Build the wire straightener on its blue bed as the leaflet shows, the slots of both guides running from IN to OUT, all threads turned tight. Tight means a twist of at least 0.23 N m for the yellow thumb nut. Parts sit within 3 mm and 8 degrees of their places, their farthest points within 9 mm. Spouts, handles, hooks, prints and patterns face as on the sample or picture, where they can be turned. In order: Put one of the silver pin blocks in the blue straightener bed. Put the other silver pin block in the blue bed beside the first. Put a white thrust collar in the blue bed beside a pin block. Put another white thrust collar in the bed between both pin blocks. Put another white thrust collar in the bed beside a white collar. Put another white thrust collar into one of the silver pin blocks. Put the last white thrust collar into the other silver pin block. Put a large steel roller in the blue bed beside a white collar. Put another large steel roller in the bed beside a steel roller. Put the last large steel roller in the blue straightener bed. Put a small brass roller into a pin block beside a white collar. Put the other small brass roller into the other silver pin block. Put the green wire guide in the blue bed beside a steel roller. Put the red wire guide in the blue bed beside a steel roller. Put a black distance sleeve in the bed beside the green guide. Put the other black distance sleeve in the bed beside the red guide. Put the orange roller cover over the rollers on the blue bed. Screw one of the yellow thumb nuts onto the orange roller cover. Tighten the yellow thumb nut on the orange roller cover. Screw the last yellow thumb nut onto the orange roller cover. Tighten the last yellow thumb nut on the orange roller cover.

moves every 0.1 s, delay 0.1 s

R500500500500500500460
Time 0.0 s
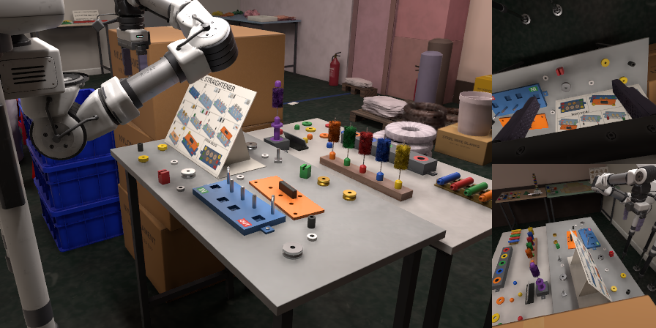C522 R424561561500600500445500584110e483530497

R504500499500505500460
R509501497501514501460
R517501494501524502500
R524501492501533502500
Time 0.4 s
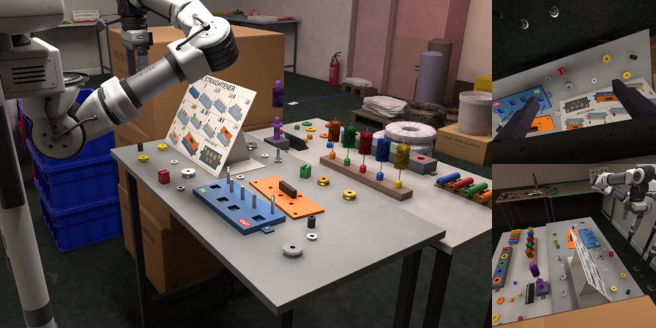C522 R428561559499600501462499592099e484529491

R527501491501539503460
R528501491501542503460
R529501491501543504462e506505469
R530502491501543504500e506508471
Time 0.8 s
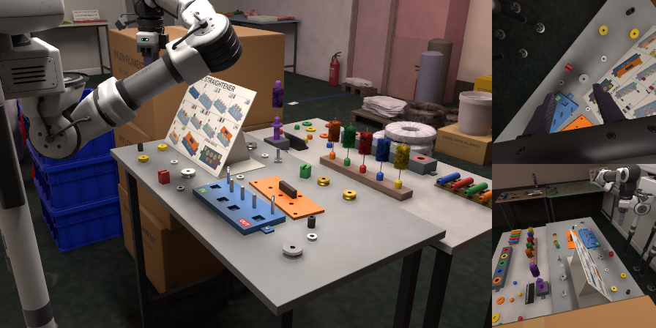C522 R440562555495600504521497598041e486528476

R530502491500543505500
R529501491499542505500e500502471
R529501491499542505500e502508475
R529502491499542505500e499504474
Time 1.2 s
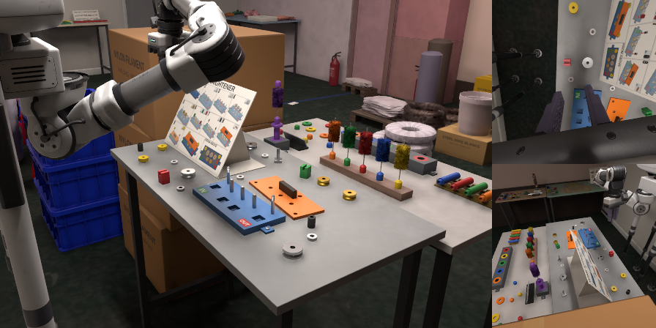C522 R452562551492599508574501567032e487530464

R529502491498543506500e498502475
R529501492498543506500e500506480
R530503495498542506500e499504483
R530504498497542507500e497500486
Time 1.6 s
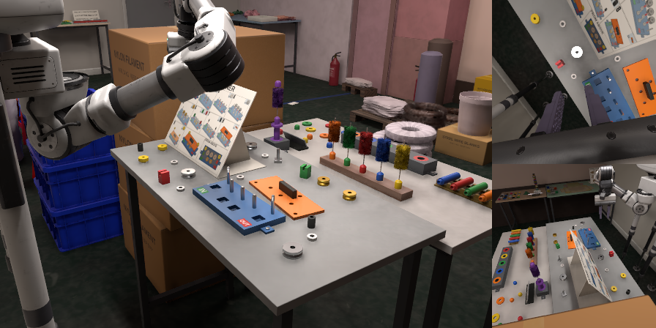C522 R465563548489599511599510511032e486532455

R529505502497542508500e501506493
R529506505497542508500e501504497
R529508508496541508500e501503500
R529508509495542508500e504507504
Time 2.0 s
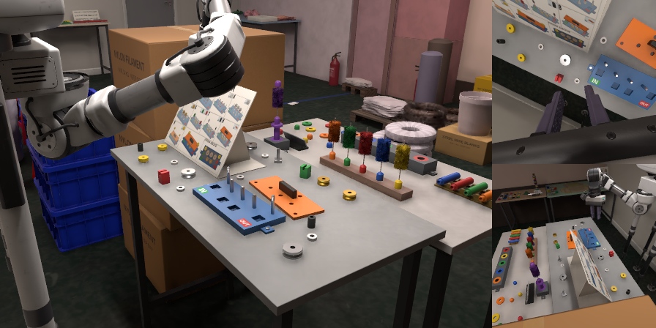C522 R478566550485598515585521451032e486533453

R529509511495542508500e504506506
R530509512495541509500e502501506
R529508511495541509500e504507507
R529508511495541509500e504507508
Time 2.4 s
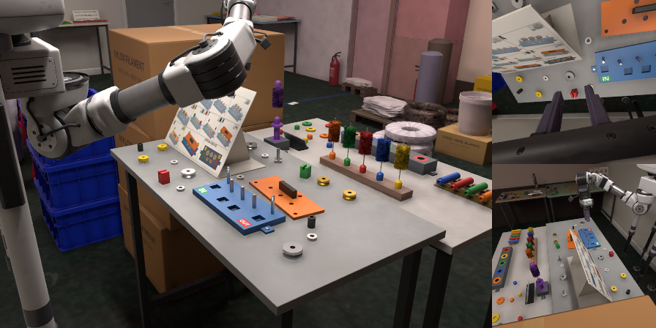C522 R490570554481597518538524411032e488536456

R529509511494541510500
R530509511494541511500
R529509511493541511500
R530509512493541511500e505508515
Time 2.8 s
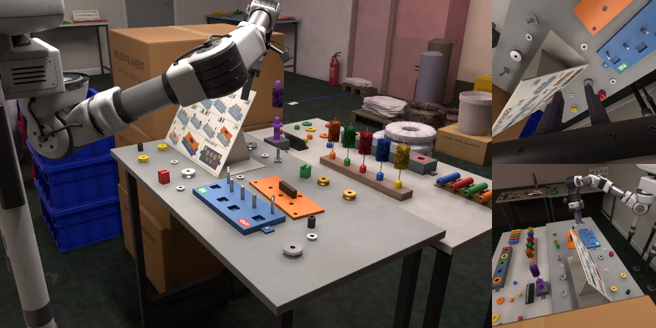C522 R503574559478595521477516404032e488535461

R531512517493539510500e508514521
R532519525493536510500
R529524534495526508500
R523528541498513504500
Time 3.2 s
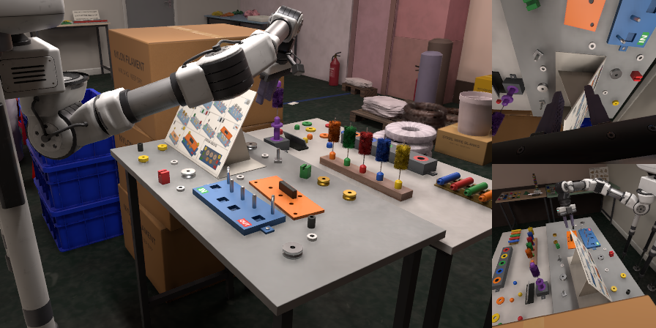C522 R516581568475594524432501426032e491541473

R518531544
R516532544
R514534539
R511536532
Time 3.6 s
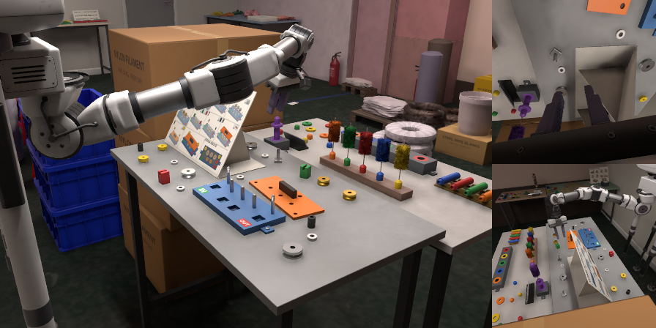C522 R523595586475594524430499429032e491549494

R508532521
R504525510501500499500
R501516503
hold
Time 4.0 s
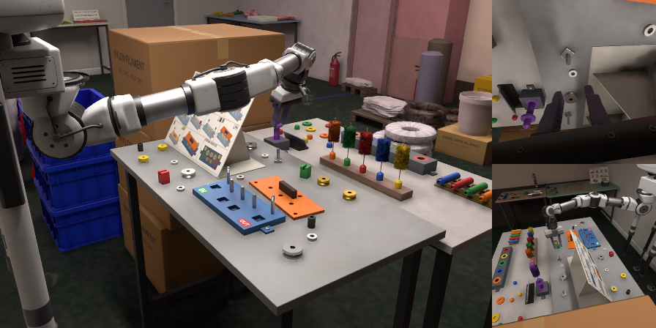C522 R525605591475594524430500429032e491555500

hold
hold
R501511500
R502523501
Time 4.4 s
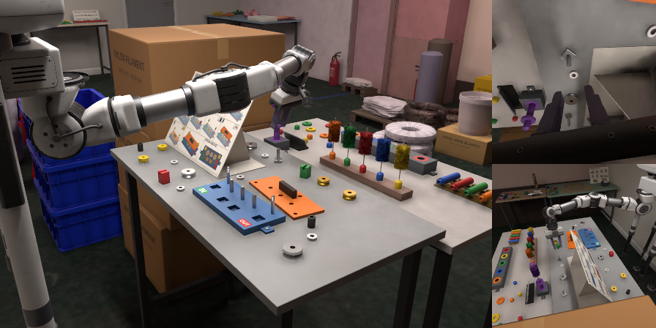C522 R525607591476594524430500429032e491556500

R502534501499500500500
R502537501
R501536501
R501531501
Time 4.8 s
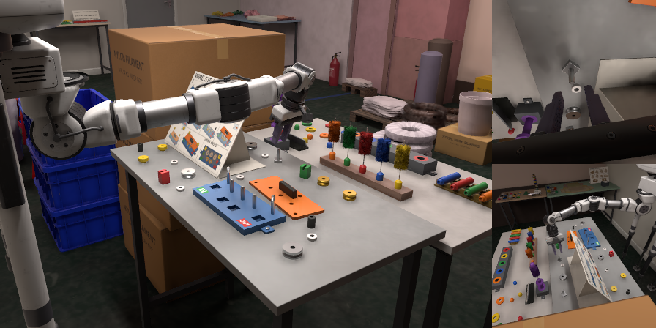C522 R526622592476594523430500429032e491563501

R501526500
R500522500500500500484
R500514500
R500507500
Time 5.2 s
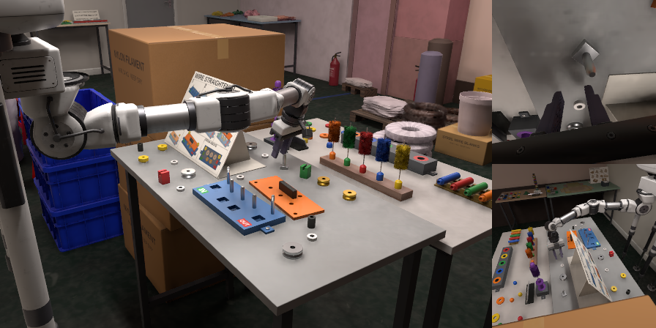C522 R526631592475594523430500429032e491568501

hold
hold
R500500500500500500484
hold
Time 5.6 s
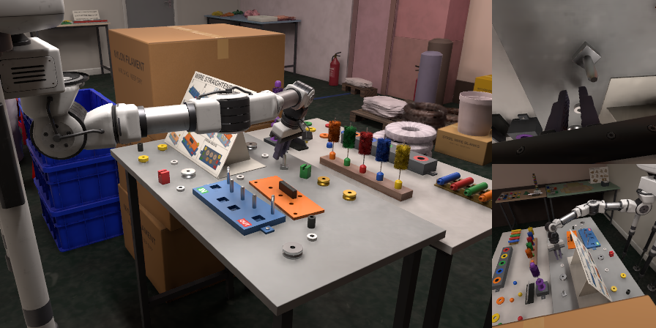C522 R526632592476594523430500429002e491568501

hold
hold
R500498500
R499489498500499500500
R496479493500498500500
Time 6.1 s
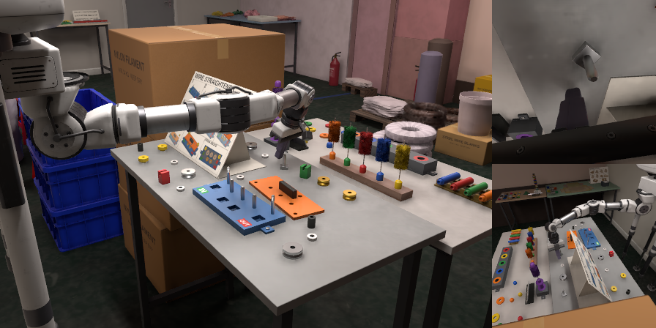C522 R526630592475594523430500428000e492568501

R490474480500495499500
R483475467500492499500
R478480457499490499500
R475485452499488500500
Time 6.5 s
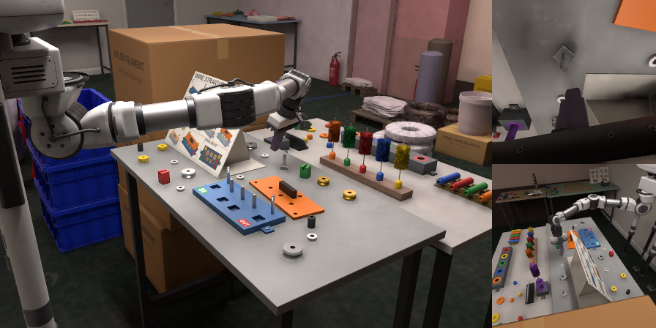C522 R519620580475595521438501422000e495560485

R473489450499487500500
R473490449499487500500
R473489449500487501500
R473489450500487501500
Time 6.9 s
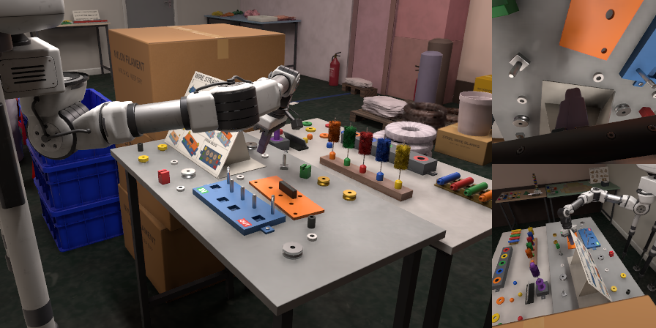C522 R508615559472595515453501412000e494555463

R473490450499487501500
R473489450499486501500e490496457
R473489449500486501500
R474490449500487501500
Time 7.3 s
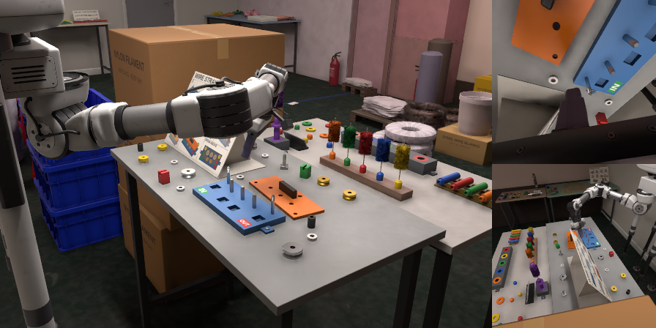C522 R497611538469595510471500404000e490553444

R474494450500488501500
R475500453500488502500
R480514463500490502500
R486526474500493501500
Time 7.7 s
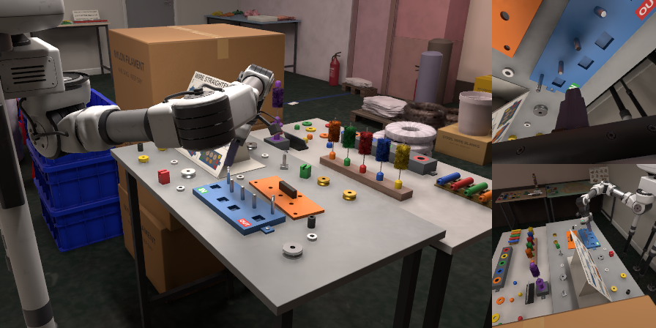C522 R487611519467594505486501401000e482553428

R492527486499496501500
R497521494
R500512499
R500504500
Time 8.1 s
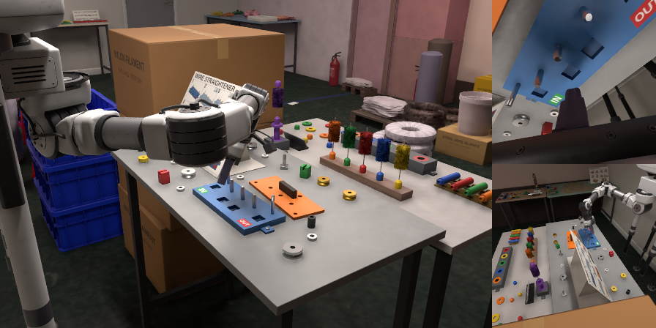C522 R484620515466594503490500401000e481557425

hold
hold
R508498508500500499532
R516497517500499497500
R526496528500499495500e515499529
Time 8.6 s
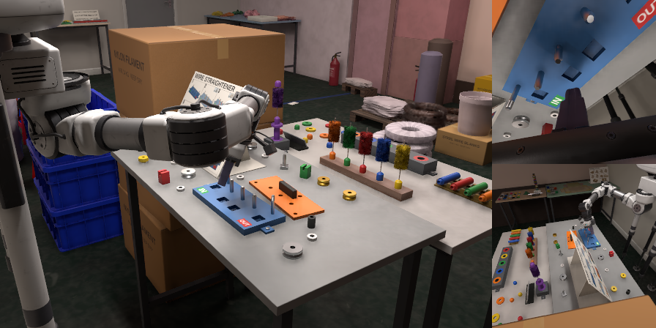C522 R487620517467594503490500400000e483557428

R533496536500500494500
R537496541500500493500
R539496542500499492500
R539496543500499492500
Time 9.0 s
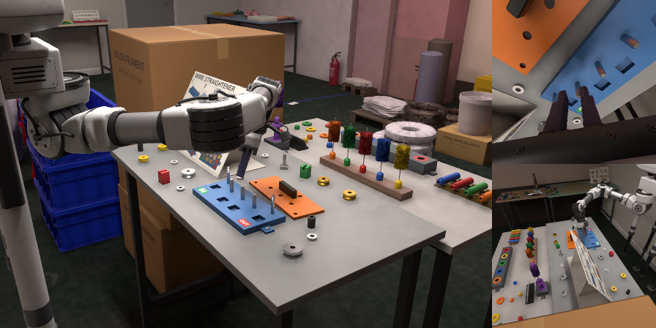C522 R501618532475597502491500400032e491555445

R539496543500500492500
R537497544499500492500
R534499546499500492500
R530502549500500492500
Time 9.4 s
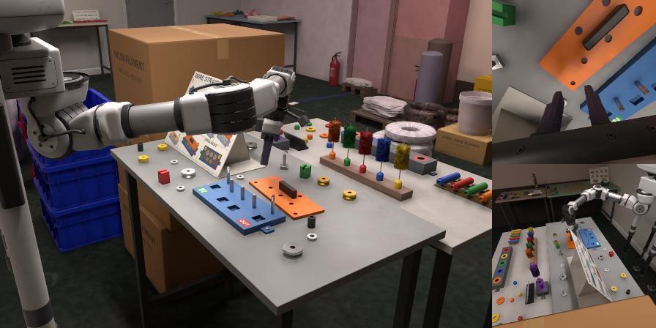C522 R517617550486599501492499400032e494554467

R525504551500499492500
R521506550500499493500
R518508545500500493500
R513510533500500495500
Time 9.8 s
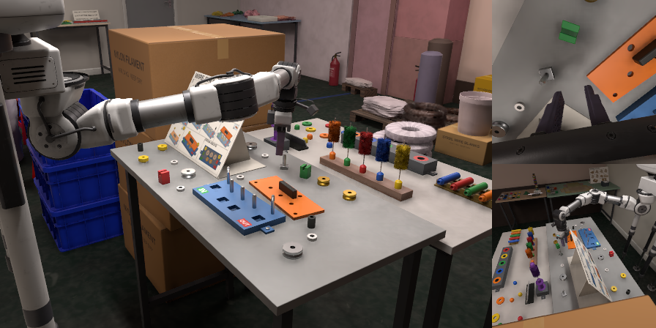C522 R527619571495600500493499400032e494556489

R508510520500500496500
R504507508
hold
hold
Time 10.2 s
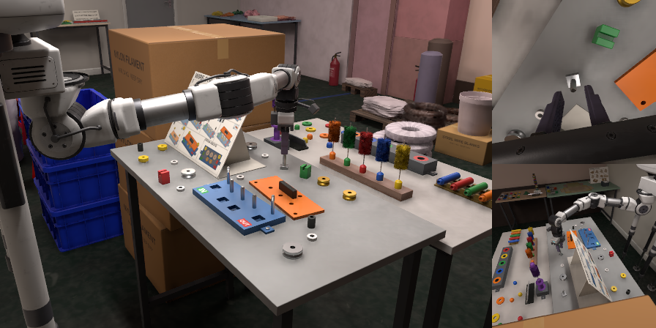C522 R530622578500600499493499400032e492558495

R500500500
R500502501
R500510501
R501519500
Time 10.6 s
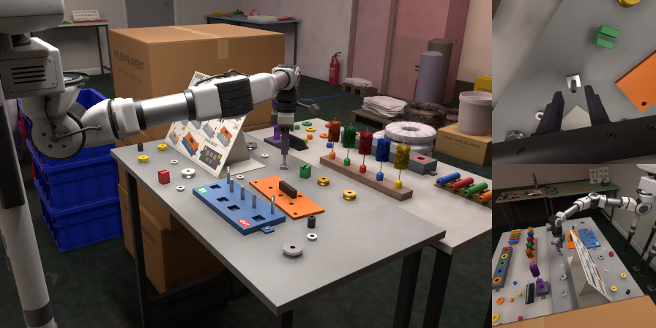C522 R530623579500600500493500400032e492559495

R501523500
R500522500500500500484
R499514500
R500507501
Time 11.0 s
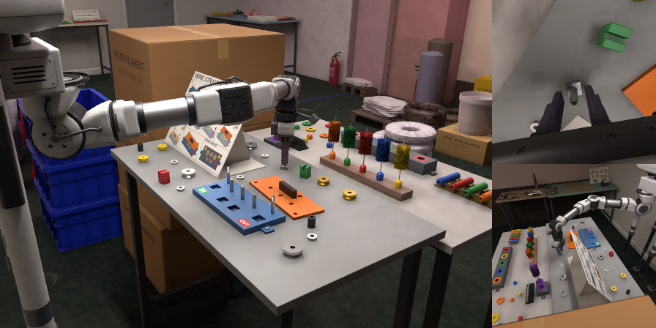C522 R530631578500600499493499400032e493563496

hold
R500501500
hold
R500500500500500500484
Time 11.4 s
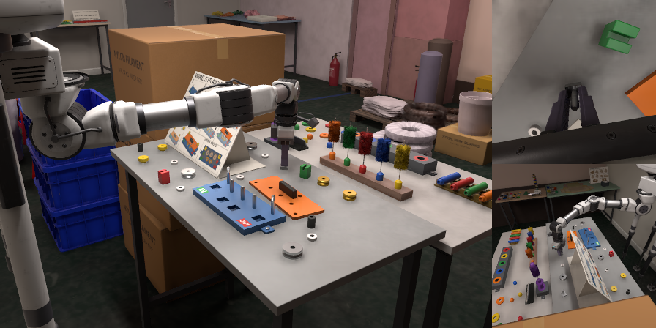C522 R530633579500600499493499400016e493563496

hold
hold
hold
R499494499
R498485497500501500500
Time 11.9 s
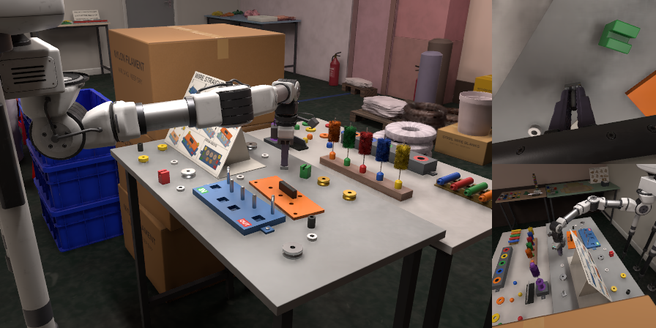C522 R530632579500600499493499400010e493563496

R495477489500504500500
R490474476500508500500
R485476464500512501500
R481482457500515501500
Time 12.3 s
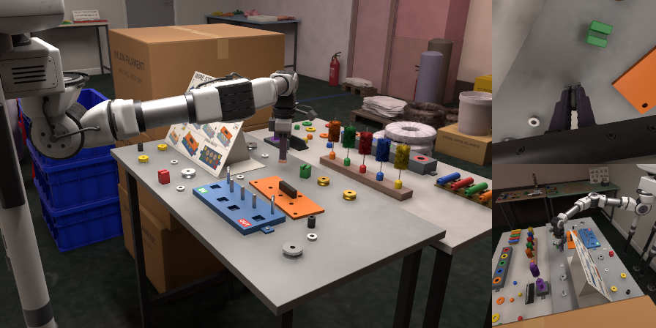C522 R527623572501600500485500401010e494555484

R480486454500517501500e501485448
R479488453499517501500e498488449
R477489453499517501500e494486450
R474489454500517500500
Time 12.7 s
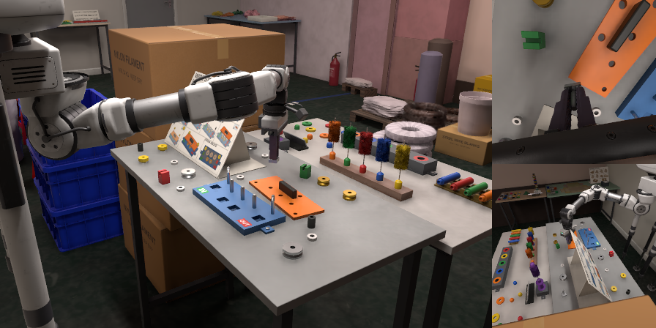C522 R518617553500600500462500408010e493549462

R471489456500517500500
R467489459499517501500
R465489462499517501500
R463489463500517501500e482487461
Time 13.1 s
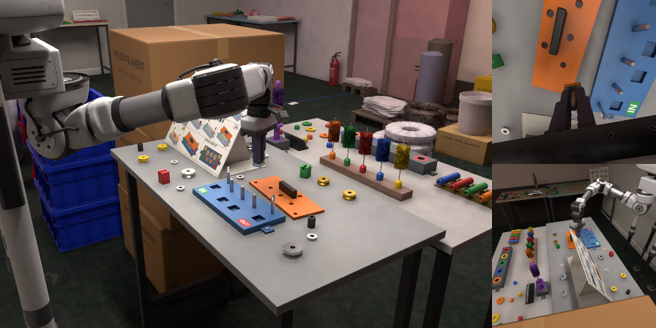C522 R505613535500600500440500420010e486541444

R463492464500517501500e485503460
R464498464500517501500e484506462
R469509470500514500500e485504469
R477522478500510500500e490506479
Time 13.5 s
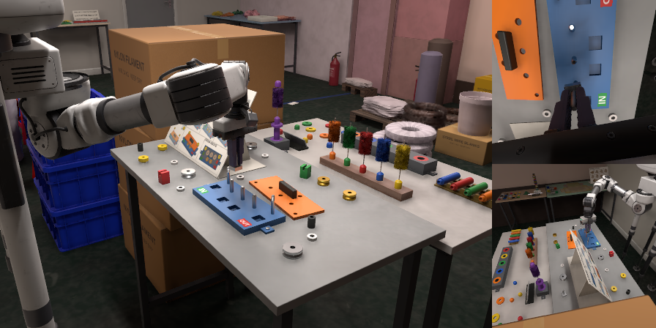C522 R490611520500600500423500437010e479541428

R486527487500507501500e497510490
R494523494e501510497
R498514499
R500507500
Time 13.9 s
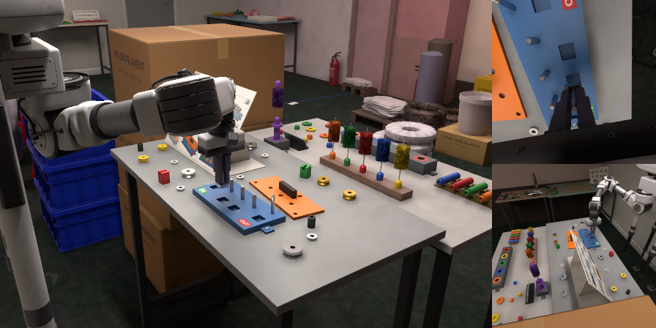C522 R485620515500600500418500443010e479545426

hold
hold
R500499500
hold
R500501500
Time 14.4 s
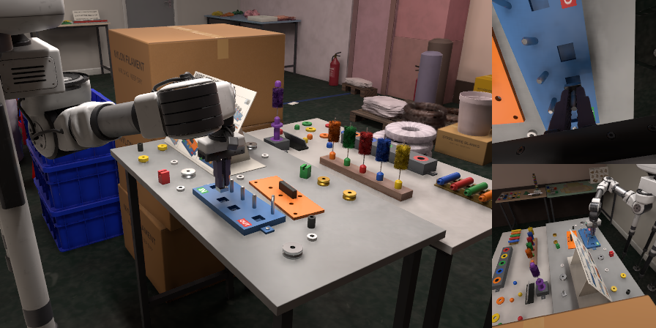C522 R485621515500600500418500443010e479545426

R500507500
R500512500
R501514500
R500513500
